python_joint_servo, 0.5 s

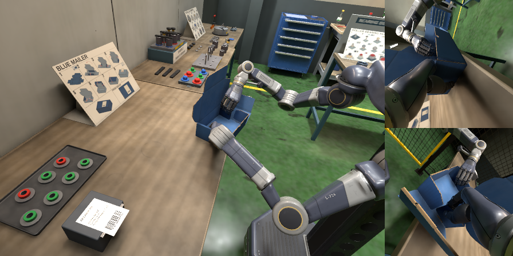R joints 53 59 -47 75 88 -96 -80, 528 -270 898, 25 11 -96, 4 99 13, 0, tips 16 41 124, 20 55 126, 5 51 124, -12 48 120, -27 49 108. L joints 16 56 -51 68 83 -67 -92, 583 -46 872, 47 -33 -82, 39 91 -14, 7, tips 18 -44 124, 21 -65 124, 4 -67 124, -12 -67 121, -27 -70 109. Torso joints 495. Base. Camera 549 683 1481, 13 -78 -61, -97 -22 8
right.servo_j([0.918, 1.021, -0.828, 1.313, 1.532, -1.672, -1.395])
right.gripper.move(0.000)
right.move_thumb(0.016, 0.041, 0.124)
right.move_index(0.020, 0.055, 0.126)
right.move_middle(0.005, 0.051, 0.124)
right.move_ring(-0.012, 0.048, 0.120)
right.move_little(-0.027, 0.049, 0.108)
left.servo_j([0.271, 0.977, -0.891, 1.189, 1.446, -1.173, -1.612])
left.gripper.move(0.007)
left.move_thumb(0.018, -0.044, 0.124)
left.move_index(0.021, -0.065, 0.124)
left.move_middle(0.004, -0.067, 0.124)
left.move_ring(-0.012, -0.067, 0.121)
left.move_little(-0.027, -0.070, 0.109)
torso.move(0.495)
base.move(0.000, 0.000, 0.000)

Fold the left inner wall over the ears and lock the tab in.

right.servo_j([0.913, 1.022, -0.829, 1.307, 1.536, -1.675, -1.401])
right.move_thumb(0.013, 0.064, 0.114)
right.move_index(0.019, 0.030, 0.113)
right.move_middle(0.004, 0.051, 0.124)
left.servo_j([0.276, 0.962, -0.890, 1.210, 1.442, -1.163, -1.637])
left.gripper.move(0.000)
left.move_thumb(0.017, -0.059, 0.118)
left.move_index(0.021, -0.063, 0.124)
left.move_middle(0.004, -0.068, 0.124)
left.move_ring(-0.012, -0.066, 0.121)
left.move_little(-0.027, -0.071, 0.109)
